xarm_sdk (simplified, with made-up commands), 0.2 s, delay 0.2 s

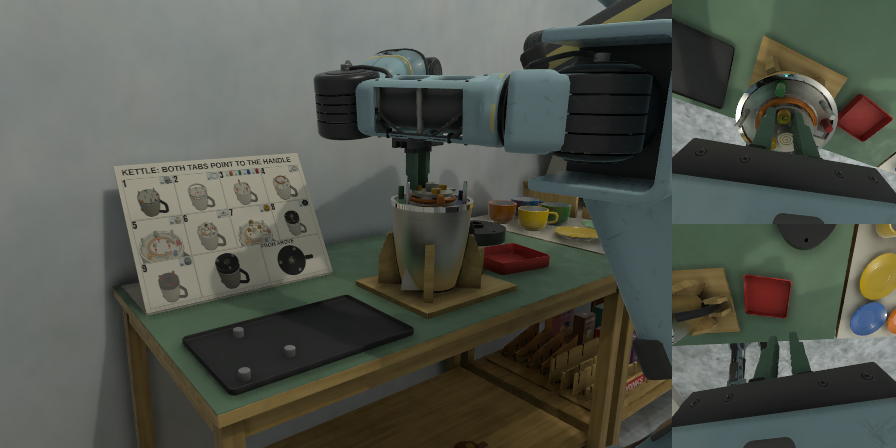R 393 -329 297, -1 0 -100, 1 -100 0, 16. L 480 11 226, -2 0 -100, 1 -100 0, 24. Base. Camera -159 874 395, 69 -68 -23, -70 -71 0
right.set_servo_cartesian([393.1, -328.9, 296.9, -179.9, 0.7, 0.4])
right.set_gripper_position(123)
left.set_servo_cartesian([480.2, 11.5, 225.8, -180.0, 0.9, 0.5])
left.set_gripper_position(185)
base.move(0.0, 0.0, 0.0)

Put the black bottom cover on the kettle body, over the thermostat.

right.set_servo_cartesian([393.0, -329.0, 296.7, -179.9, 0.7, 0.4])
left.set_servo_cartesian([477.0, 41.3, 266.1, -180.3, 0.6, -1.0])
